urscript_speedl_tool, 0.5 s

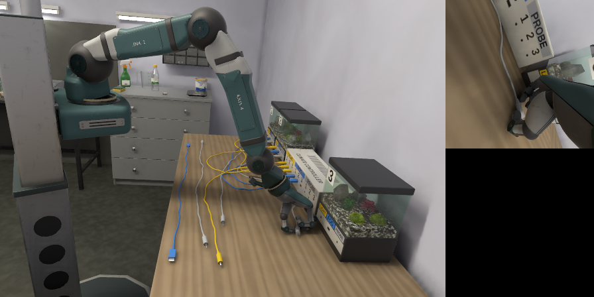R 251 493 678, 10 92 -38, 97 -1 23, 12, tips 17 27 106, 17 66 107, 6 43 74. Base. Camera 491, 3 35 94, 100 -8 0

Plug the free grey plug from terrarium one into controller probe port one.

speedl(in_tool([0.000, 0.000, 0.000, 0.01, 0.00, 0.00]), a=5)
rq_move(240)
set_thumb([0.000, 0.012, -0.001])
set_index([-0.001, -0.008, 0.002])
set_middle([0.000, 0.000, 0.000])
set_base([0.000, 0.000, 0.000])
